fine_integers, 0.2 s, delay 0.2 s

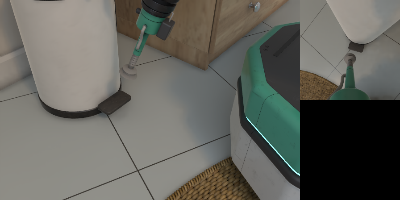R 482 233 168, 29 21 -93, 34 -93 -11, 40. Camera 69 645 587, 49 -58 -65, -76 -65 1
48221,23293,16844,-28986,-4815,-4812,4000

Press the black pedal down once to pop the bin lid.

49289,21061,13073,-27472,-4396,-7002,4000
